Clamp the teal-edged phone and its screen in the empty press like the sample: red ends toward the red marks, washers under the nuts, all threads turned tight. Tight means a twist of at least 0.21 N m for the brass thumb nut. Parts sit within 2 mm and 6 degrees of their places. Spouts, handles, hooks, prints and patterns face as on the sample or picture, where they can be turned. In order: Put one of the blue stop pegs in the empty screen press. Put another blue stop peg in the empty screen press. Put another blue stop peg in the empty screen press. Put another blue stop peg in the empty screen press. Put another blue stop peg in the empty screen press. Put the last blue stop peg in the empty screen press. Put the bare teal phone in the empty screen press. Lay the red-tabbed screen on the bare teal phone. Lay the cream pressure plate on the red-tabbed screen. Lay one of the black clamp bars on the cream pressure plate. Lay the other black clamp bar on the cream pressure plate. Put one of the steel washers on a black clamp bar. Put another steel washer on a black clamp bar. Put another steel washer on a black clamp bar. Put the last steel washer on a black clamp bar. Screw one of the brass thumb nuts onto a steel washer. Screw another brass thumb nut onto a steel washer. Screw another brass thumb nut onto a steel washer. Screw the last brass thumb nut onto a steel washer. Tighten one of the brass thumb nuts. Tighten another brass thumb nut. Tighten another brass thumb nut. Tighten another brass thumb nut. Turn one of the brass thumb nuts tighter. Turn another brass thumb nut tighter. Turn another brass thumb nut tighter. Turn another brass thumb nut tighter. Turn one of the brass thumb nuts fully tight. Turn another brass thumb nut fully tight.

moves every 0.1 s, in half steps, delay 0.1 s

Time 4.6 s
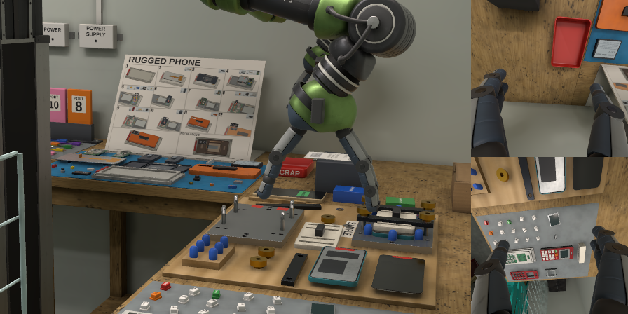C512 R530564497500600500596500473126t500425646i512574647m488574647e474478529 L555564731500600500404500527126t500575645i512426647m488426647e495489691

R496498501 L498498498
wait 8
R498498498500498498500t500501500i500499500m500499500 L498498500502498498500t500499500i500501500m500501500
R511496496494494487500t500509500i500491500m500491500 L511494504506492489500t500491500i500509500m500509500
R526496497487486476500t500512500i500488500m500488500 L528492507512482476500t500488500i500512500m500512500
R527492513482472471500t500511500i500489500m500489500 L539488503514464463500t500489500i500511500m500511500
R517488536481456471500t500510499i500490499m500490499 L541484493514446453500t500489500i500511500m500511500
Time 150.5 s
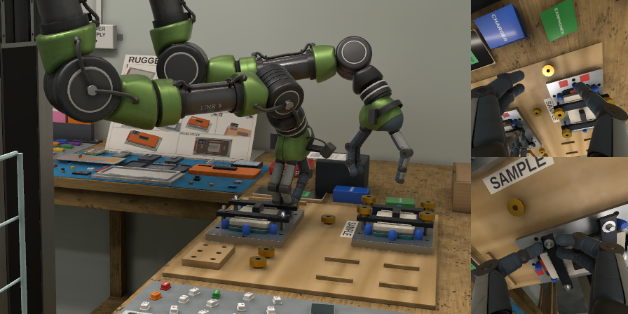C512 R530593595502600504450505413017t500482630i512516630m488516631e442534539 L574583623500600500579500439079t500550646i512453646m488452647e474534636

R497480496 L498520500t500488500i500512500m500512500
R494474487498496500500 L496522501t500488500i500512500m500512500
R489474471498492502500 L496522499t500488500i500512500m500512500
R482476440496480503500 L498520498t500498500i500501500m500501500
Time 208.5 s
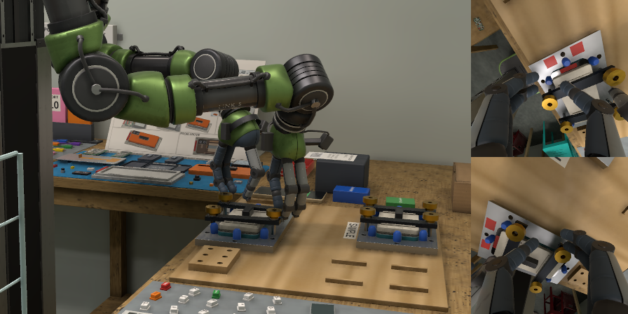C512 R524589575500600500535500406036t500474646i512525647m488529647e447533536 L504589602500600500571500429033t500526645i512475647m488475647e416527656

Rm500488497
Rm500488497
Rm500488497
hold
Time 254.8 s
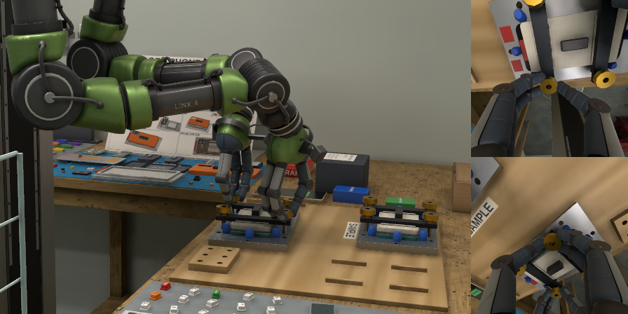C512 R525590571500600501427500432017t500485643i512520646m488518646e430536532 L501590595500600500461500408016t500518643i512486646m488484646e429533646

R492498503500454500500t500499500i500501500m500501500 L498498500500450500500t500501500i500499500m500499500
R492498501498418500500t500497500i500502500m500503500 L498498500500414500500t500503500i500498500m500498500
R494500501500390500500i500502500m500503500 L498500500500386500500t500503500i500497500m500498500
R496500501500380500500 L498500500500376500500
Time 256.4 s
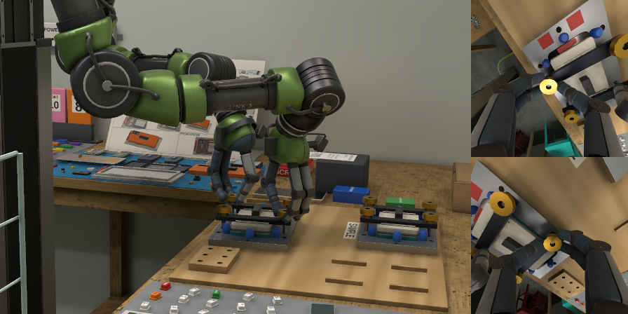C512 R524590571499600500560501420020t500484644i512520646m488521646e451532536 L502590596500600500568500427017t500518644i512485646m488483646e420528659

R498498500500524500500t500512494i500487496m500487496 L498498498500522500500t500487495i500512495m500513495
R498498500500556500500t500514494m500486496 L498498498500554500500t500485493i500514494m500515494
R498498500500582500500t500516493i500485495m500485495 L498496498500580500500t500484493i500515494m500516494
R498498500500594500500t500517492m500484494 L498496498500594500500t500489496i500510496m500511496
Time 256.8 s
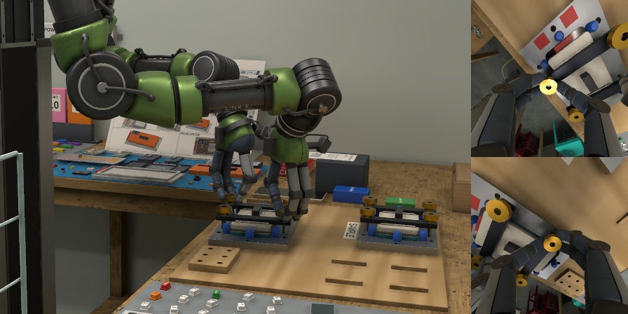C512 R524590571499600500551500414018t500484644i512520646m488520646e450533536 L502590596500600500560500420017t500518643i512485646m488484646e420529658

R498498500500600500500t500515493m500485495 L498496498500598498500
R498498500500602500500t500518492i500483494m500484494 L498496498498600498500t500488495i500511496m500511496
R496498501502602498500t500519491i500482493m500483494 L498496498498600500500t500490496i500509496m500510496
R496498501502602498500 L498496498498600500500t500489496i500510496
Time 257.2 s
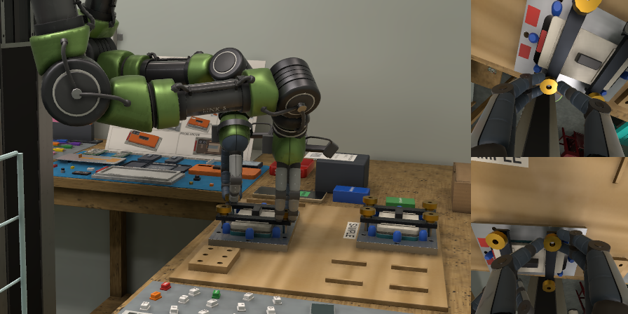C512 R525590571499600500490500401018t500485644i512519646m488519646e441535534 L501590595500600500502500400017t500519644i512485646m488484646e422531650

R496498501502600500500 L496496499500576500500
R496496501500600500500 L498496498500546500500
R494496501502578500500 Lt500487494i500512495m500513495
R494496503502546498500 L498496500t500484493i500514494m500515494
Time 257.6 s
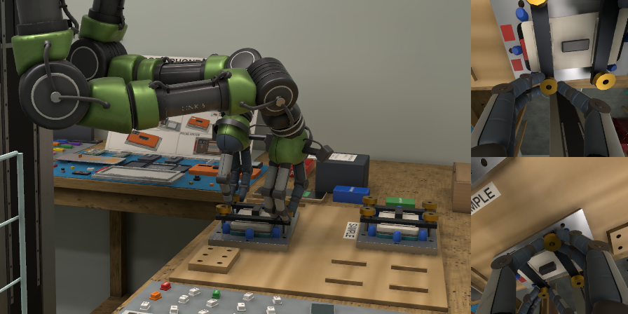C512 R525590571499600500437499422017t500485644i512519646m488518646e433536532 L501590595500600500462500407017t500519644i512485646m488484646e428533646

Lt500483493i500515494m500516494
Lt500487495i500512495m500513495
R494498503500502500500 Lt500490496i500510496m500510496
Lt500489496i500511496m500512496
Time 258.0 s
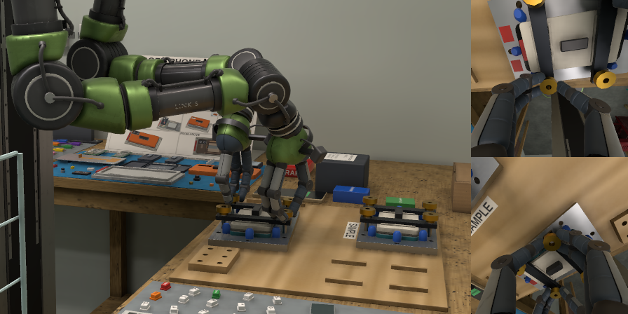C512 R525590571500600501427500431017t500484644i512519646m488518646e430536532 L501590595500600500461500408017t500518643i512485646m488484646e429533646

Lt500487495i500512495m500513495
Lt500490496i500509496m500510496
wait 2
R492498503500496500500t500513495i500488496m500489496 L498496500500496500500t500493498i500506498m500507498
R492498503500486500500t500503499i500497499m500497499 L498496500500486500500t500498500i500502500m500502500
R492498503500454500500t500499500i500501500m500501500 L498496500500452500500t500501500i500499500m500499500
R492498503500418500500t500498500i500502500m500503500 L498498500500414498500t500502500i500498500m500498500
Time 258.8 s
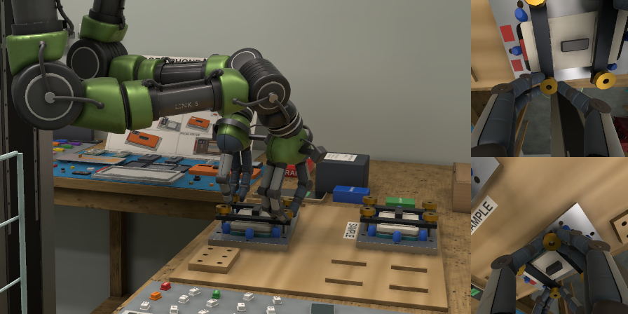C512 R525590571500600501429500430018t500484644i512520646m488518646e430536532 L501590595500600500463500407018t500519644i512484646m488483646e428533646

R494498503500392500500t500497500i500503500m500504500 L498498500500388498500t500502499i500497499m500498499
R496498503500382500500 L498500500500376498500
R498498500502382500500 L500500500498378498500t500501500i500499500
R500498500502386500500 L500500500498384498500
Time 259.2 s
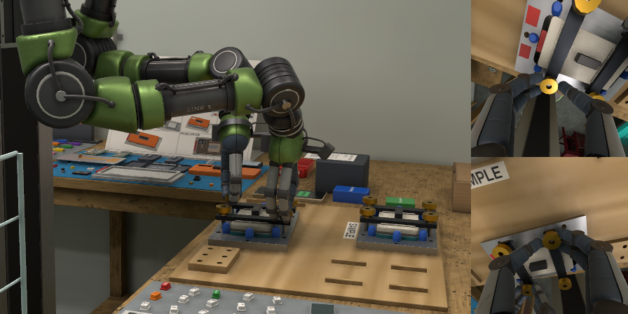C512 R524590571499600499474499403025t500481644i512523646m488521646e436536533 L501590596500600501518501402023t500522643i512482645m488481646e421531651

R498498500502386500500 L500498498498414498500
R498498500502384500500t500499501i500498500m500500501 L500498498498450498500t500502502i500499501m500499501
R496498501502408500500t500502501i500495500m500496501 Lt500494502i500503501m500503501
R498498500m500501500 L498498498t500493502
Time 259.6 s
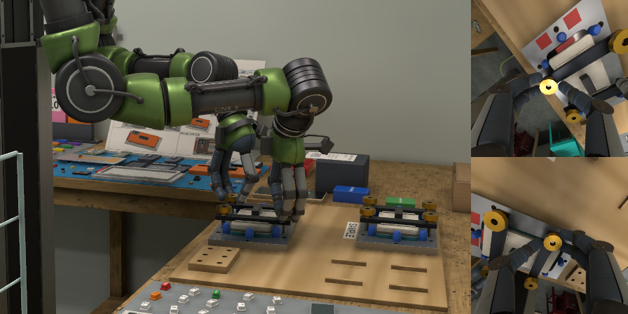C512 R524590571500600500532500405026t500480644i512524646m488522646e447533535 L502590596499600500564501423024t500522644i512481646m488481646e420529658

R498498500500478500500t500504500i500495500m500501500 Lt500496500i500505500m500499500
Rt500501499i500498499m500497499 Li500502499m500502499
Rt500506497i500493498m500491498 Lt500490496i500509497m500510497
Rt500512495i500489496m500487496 Lt500481491i500515493m500517494
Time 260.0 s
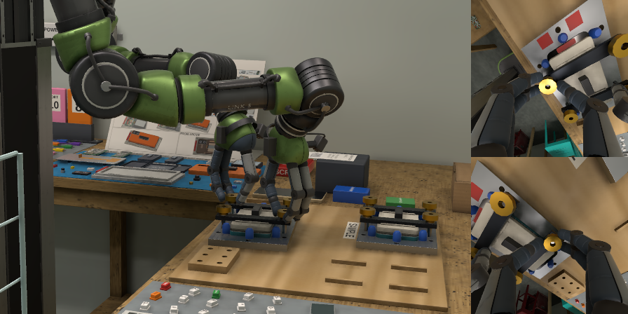C512 R524590571500600501561500420023t500482645i512521647m488523647e451532536 L502590595500600500568500427021t500520646i512482647m488480647e420528659

Rt500513495i500488496m500487496 Lt500477489i500519492m500519493
R498498500500502500500t500514494i500487495m500486495 Lt500484493i500513495m500513495
R498498500500526500500t500513495i500488496 L498498498500522500500
R498498500500560500500 L496498501500552500500i500513495m500513495
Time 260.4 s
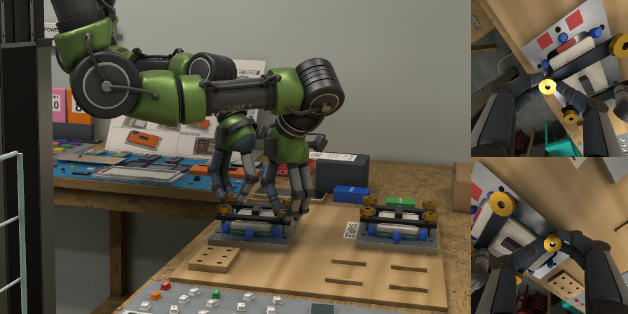C512 R524590571500600500561500420019t500484644i512520646m488520646e451532536 L502590595500600500568500427017t500517644i512483646m488483646e420528659

R498498500500588500500 L496498499500580498500t500484493i500514495
R498498500500602500500 L496498499500594498500t500483493m500514495
R498498500500606500500t500514494i500487496m500485495 L496498499500600498500t500480491i500515494m500515494
R496498501502608500500t500517492i500485494m500483494 L496498501498600500500i500516494m500516494
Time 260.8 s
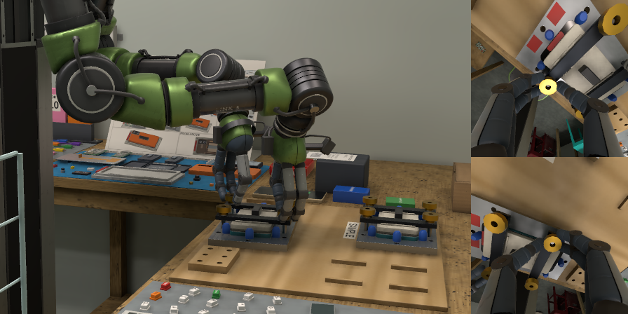C512 R525590571500600500523500403019t500484644i512519646m488520646e445534534 L502590595500600501537501407017t500518644i512484646m488483646e420529654

R496498501502584500500t500519491i500483494m500482494 L496496501498600500500t500478490i500517493m500517494
R494498501502550500500m500482493 L496496501498598500500
Rt500519491 L498496500500576500500
L498496500500546500500
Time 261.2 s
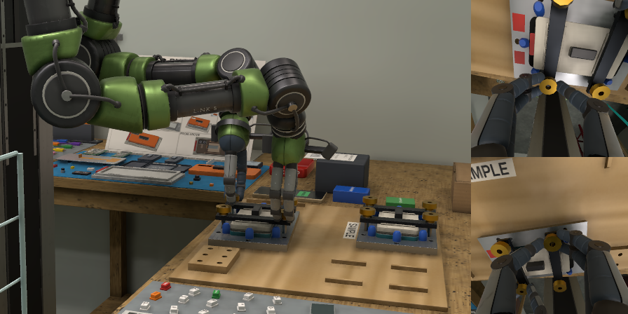C512 R525590571500600500474500403018t500485644i512519646m488519646e437536533 L501590595501600500480500402016t500517644i512484646m488484646e425532648

hold
hold
hold
hold
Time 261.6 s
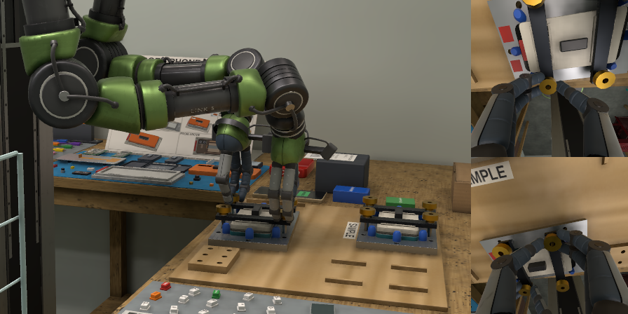C512 R525590571500600501471500404018t500485644i512520646m488519646e436536533 L501590595500600500461500408016t500518644i512484646m488483646e428533646

hold
L498498500500496500500t500485494i500511496m500511496
L498498500500486500500t500496499i500503499m500503499
L498498502500452500500t500501500i500499500m500499500
L498498502500414500500t500502500i500498500m500498500
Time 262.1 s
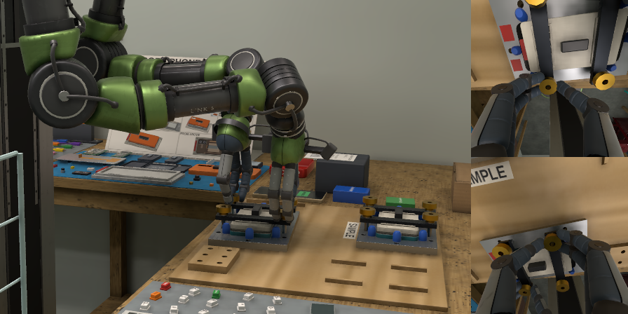C512 R525590571500600500471500404018t500485644i512520646m488519646e436536533 L501590595500600500466500406018t500519645i512484646m488482646e428533646

L498498502500386500500t500502500i500497500m500498500
L498498500500376498500
L498498500498378498500m500499500
L498498500497384496500t500499500i500501500m500501500
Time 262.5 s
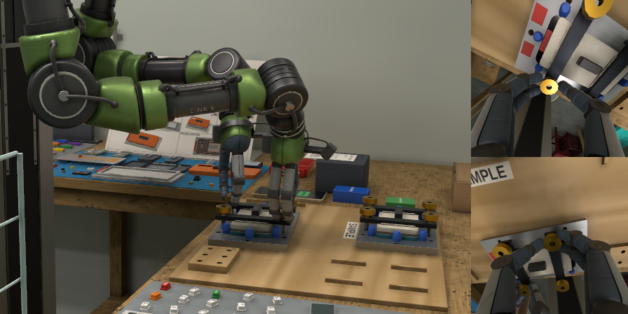C512 R525590571500600500471500404018t500485644i512520646m488519646e436536533 L502590596499600501528502404023t500521645i512481646m488480646e421531651

L500498498497414496500t500496500i500504500m500505500
L500498498497450496500t500501500
Li500504500
Lt500494498i500504499m500505498
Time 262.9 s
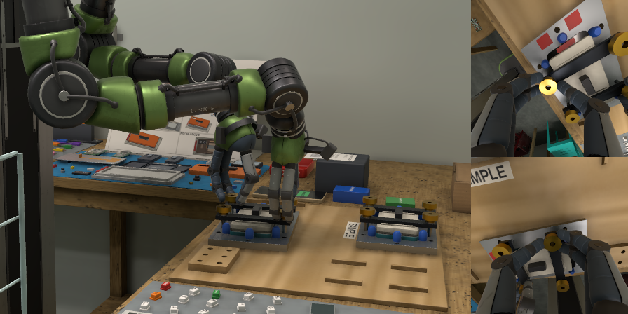C512 R525590571500600500471500404018t500485644i512520646m488519646e436536533 L502590596500600500568500426022t500521645i512482647m488481647e420528659

Lt500484494i500510496m500512495
Lt500476490i500517493m500519492
Li500517492m500519492
L496498499500502500500i500518493m500520492
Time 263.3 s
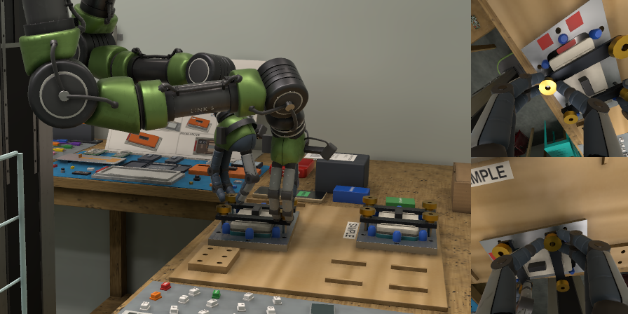C512 R525590571500600500471500404018t500485644i512520646m488519646e436536533 L502590596501600500569500427017t500517644i512484646m488482647e420528659

R494496501500510500500 L496498499500526502500i500517493m500521492
R494498501500524500500 L494498499500560502500
R494498501500536500500 L493498497500588500500
R494498501500542500500 L493498497500602500500
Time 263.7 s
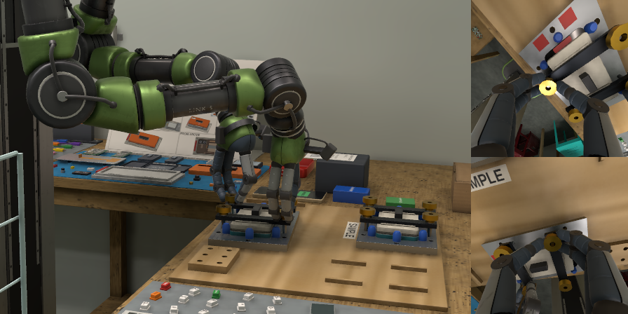C512 R525590571500600500464500407018t500485644i512520646m488519646e435536533 L502590596500600501554501416016t500517644i512485646m488482646e420529657

R494496501500544500500 L493498497498608500500
R494496501500544500500 L496496499498608500500t500483493i500513495m500517494
R494498503502534500500m500480492 L496496499498584500500t500486495i500510497m500514495
R494498503 L498496498498550500500t500484494i500512496m500516494
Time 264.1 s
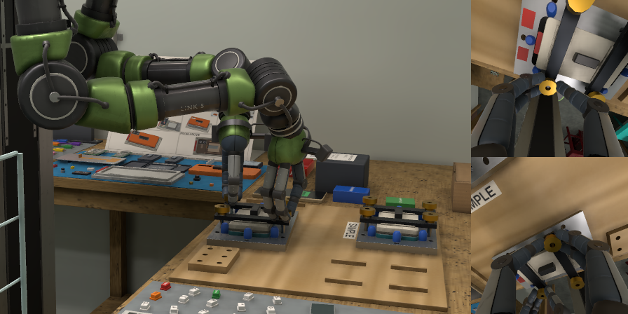C512 R525590571500600500442500418018t500485644i512518646m488521647e432536532 L501590596500600501496501400017t500517644i512485646m488482647e423531650

Lt500482492i500514494m500518492
Rt500518492i500486494m500477491 Lt500480491i500517493m500521491
hold
hold
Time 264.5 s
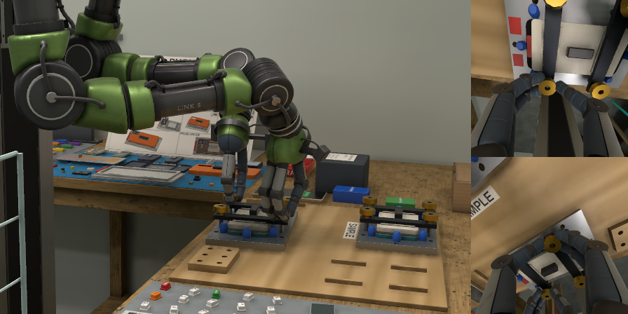C512 R525590571500600500438500421017t500485643i512517646m488522647e431536532 L501590596500600500481500402016t500516644i512484646m488481647e425532648

Lm500522491
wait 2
R496498501500498500500t500512495i500491497m500485495 L500498500500496498500t500487495i500511496m500515495
R494498499500490500500t500503499i500498499m500496499 L498498500500486498500t500497499i500503499m500504499
R494498499500460500500t500499500i500501500m500501500 L498498500500458498500t500501500i500499500m500499500
R494498499500428500500t500498500i500502500m500503500 L498498500500428498500t500502500i500498500m500498500
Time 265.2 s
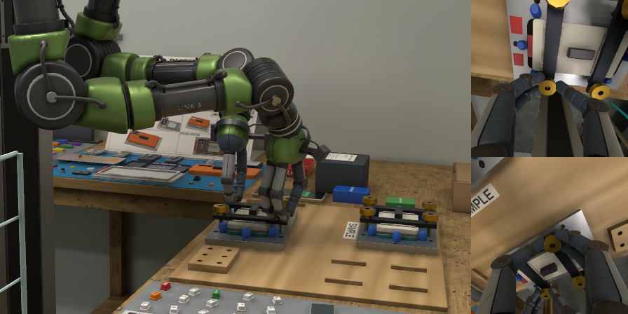C512 R525590571500600500440500420018t500485644i512517646m488522647e431536532 L501590596500600500483500401017t500517644i512484646m488481647e425532648

R494500499500402500500t500497500i500503500m500505500 L498498500500408500500t500503500i500496500m500497500
R494500499502392500500i500502500m500504500 L498498500500400500500t500503500i500496500m500497500
R496500499502388500500m500501500 L500498500500396498500t500503500
R498498500502390500500m500498500 L500498500499402496500i500497500
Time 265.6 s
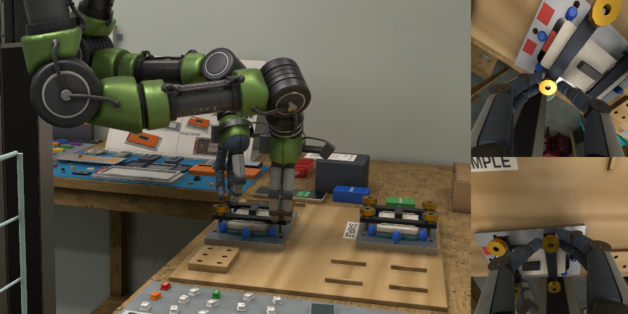C512 R524590571500600500491500400026t500480644i512520646m488526647e437536533 L501590596499600501536501407025t500521644i512480646m488477647e420530653

R498498500500390500500t500501499 L500498498497430496500t500502500i500497500
R498498498500396500500t500497501i500497500m500496500 Lt500498501i500504500m500506499
R496498499500424502500i500496500m500493500 L498498498498486498500
Rt500497501m500495500 Lm500506499
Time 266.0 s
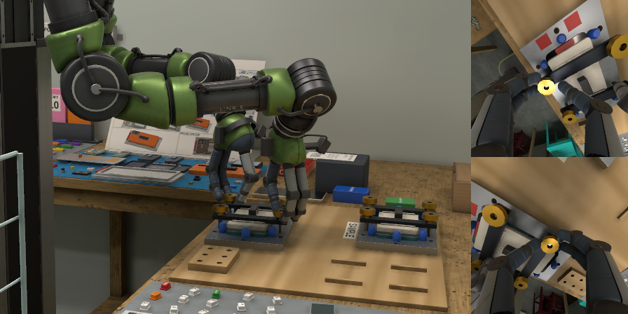C512 R524590571500600500551500414026t500478644i512520646m488523647e447533535 L501590596500600500568500426026t500521645i512480646m488477647e419528659

Ri500496501m500495500 Lt500496500i500505500m500501499
R498498500500496500500m500498500 Lt500495500i500499500
Rt500506499i500497499m500495499 Lt500495499i500504499m500505499
Rt500514496i500491496m500489496 Lt500489495i500510496m500512496
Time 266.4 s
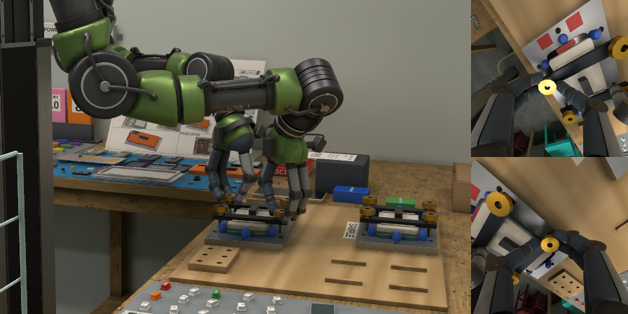C512 R523590571500600500561501421024t500476645i512516647m488519647e451532536 L501590596501600500568499427020t500518645i512482647m488478647e419528660

Rt500522491i500485493m500483493 Lt500481490i500518492m500520493
Rt500518492i500487494 Lt500482491i500517493
Rt500517493i500487495m500483494 Lt500484492i500515494m500517494
R500496498500506500500 L498498498500504500500t500488495i500512496m500514496
R500496498500532500500t500513495i500489496m500486495 L498498498500532500500
